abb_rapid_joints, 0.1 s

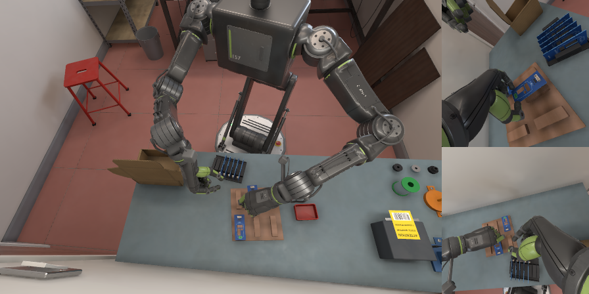R joints 71 -1 -44 65 60 -89 71, 549 119 207, -42 61 -67, 86 2 -52, 5, tips 15 33 125, 15 61 126, 6 44 74, -9 40 66, -21 39 60. L joints 59 57 -67 94 85 -50 -34, 529 240 49, 15 6 -99, -49 87 -3, 18, tips 17 -23 107, 17 -69 108, 6 -43 69, -10 -41 61, -22 -40 55. Torso joints 371. Base. Camera 691 263 813, -37 -28 -88, -48 87 -8
T_ROB_R: MoveAbsJ [70.8,-1.2,-44.5,65.2,60.3,-88.6,70.5], vmax, fine, tool0;
T_ROB_R: g_MoveTo 4.6;
T_ROB_R: Set_thumb [15.0,32.8,124.5];
T_ROB_R: Set_index [15.4,60.9,125.9];
T_ROB_R: Set_middle [6.1,43.8,74.3];
T_ROB_R: Set_ring [-9.5,40.2,65.8];
T_ROB_R: Set_little [-21.3,39.0,59.7];
T_ROB_L: MoveAbsJ [59.3,57.0,-66.9,94.4,85.4,-49.9,-33.9], vmax, fine, tool0;
T_ROB_L: g_MoveTo 18.2;
T_ROB_L: Set_thumb [17.1,-23.0,106.6];
T_ROB_L: Set_index [17.0,-69.0,107.6];
T_ROB_L: Set_middle [6.3,-43.5,68.8];
T_ROB_L: Set_ring [-9.7,-41.4,60.8];
T_ROB_L: Set_little [-21.6,-39.9,55.5];
Set_torso [370.6];
Set_base [0.0,0.0,0.0];

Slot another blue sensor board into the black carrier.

T_ROB_R: MoveAbsJ [70.2,-1.1,-44.6,65.9,60.0,-88.4,70.6], vmax, fine, tool0;
T_ROB_R: g_MoveTo 4.9;
T_ROB_R: Set_thumb [14.8,32.4,124.4];
T_ROB_R: Set_index [15.2,60.8,125.8];
T_ROB_R: Set_middle [6.1,43.8,74.4];
T_ROB_R: Set_ring [-9.5,40.2,66.0];
T_ROB_R: Set_little [-20.7,39.1,59.1];
T_ROB_L: MoveAbsJ [63.7,59.6,-66.7,99.8,83.4,-51.2,-27.9], vmax, fine, tool0;
T_ROB_L: g_MoveTo 14.4;
T_ROB_L: Set_thumb [16.7,-24.9,105.1];
T_ROB_L: Set_index [17.3,-65.1,106.2];
T_ROB_L: Set_middle [6.3,-43.5,68.6];
T_ROB_L: Set_ring [-9.8,-41.6,60.6];
T_ROB_L: Set_little [-21.3,-39.9,55.5];
Set_torso [372.0];
Set_base [-0.1,0.1,0.0];
